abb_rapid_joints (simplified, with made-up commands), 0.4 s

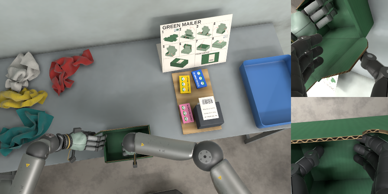R joints 88 -15 -117 61 -66 10 81, 513 124 20, 0 0 -100, 4 100 0, 51, tips 0 -37 145, 23 33 146, 0 32 146, -23 33 146. L joints 96 64 -111 89 -45 37 2, 572 278 162, 11 -69 -72, 59 63 -51, 60, tips 0 41 146, 23 -37 147, 0 -37 147, -23 -37 147. Torso joints 750. Base. Camera 349 106 1302, 31 -6 -95, -17 -99 0
T_ROB_R: MoveAbsJ [87.6,-15.3,-116.5,60.5,-65.7,10.2,80.8], v10, fine, tool0;
T_ROB_R: g_MoveTo 51.3;
T_ROB_R: Set_thumb [0.0,-36.7,144.6];
T_ROB_R: Set_index [23.0,32.5,146.0];
T_ROB_R: Set_middle [0.0,32.3,145.9];
T_ROB_R: Set_ring [-23.0,32.5,145.8];
T_ROB_L: MoveAbsJ [95.8,63.7,-110.7,89.2,-45.1,37.3,2.1], v10, fine, tool0;
T_ROB_L: g_MoveTo 59.6;
T_ROB_L: Set_thumb [0.0,40.5,145.5];
T_ROB_L: Set_index [23.0,-37.0,146.7];
T_ROB_L: Set_middle [0.0,-36.8,146.9];
T_ROB_L: Set_ring [-23.0,-36.7,146.6];
Set_torso [749.5];
Set_base [0.0,0.0,0.0];

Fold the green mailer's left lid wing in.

T_ROB_R: MoveAbsJ [86.2,-15.6,-117.5,58.9,-64.9,10.3,80.0], v20, fine, tool0;
T_ROB_R: g_MoveTo 54.1;
T_ROB_R: Set_thumb [0.0,-34.7,145.5];
T_ROB_R: Set_index [23.0,36.5,148.0];
T_ROB_R: Set_middle [0.0,37.3,148.0];
T_ROB_R: Set_ring [-23.0,36.5,147.9];
T_ROB_L: MoveAbsJ [93.4,65.1,-105.8,101.3,-41.5,21.8,18.5], v150, fine, tool0;
T_ROB_L: g_MoveTo 34.9;
T_ROB_L: Set_thumb [0.0,24.9,142.1];
T_ROB_L: Set_index [23.0,-30.6,145.4];
T_ROB_L: Set_middle [0.0,-29.5,145.7];
T_ROB_L: Set_ring [-23.0,-30.4,145.4];
Set_torso [748.4];
Set_base [0.0,-0.1,0.0];
